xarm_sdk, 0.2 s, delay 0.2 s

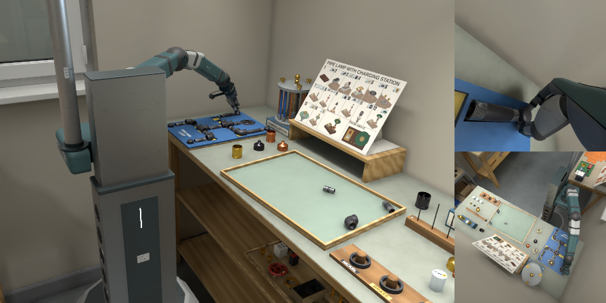R 381 -720 32, -25 -33 -91, 81 -59 -1, 14, tips 16 27 124, 15 66 125, 6 45 63. Base. Camera -1375 387 743, 78 -47 -41, -50 -86 3
arm.set_servo_cartesian([380.7, -720.2, 31.7, -179.3, 24.8, 54.4])
arm.set_gripper_position(121)
arm.move_thumb(15.5, 26.8, 124.2)
arm.move_index(15.3, 66.3, 125.4)
arm.move_middle(6.1, 44.6, 62.8)
base.move(0.0, 0.0, 0.0)

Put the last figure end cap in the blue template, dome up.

arm.set_servo_cartesian([380.7, -720.5, 32.8, -179.3, 24.8, 54.4])
arm.set_gripper_position(153)
arm.move_thumb(15.4, 23.5, 124.3)
arm.move_index(14.9, 69.8, 125.6)
arm.move_middle(6.0, 44.6, 62.7)
base.move(0.2, 0.0, 0.0)
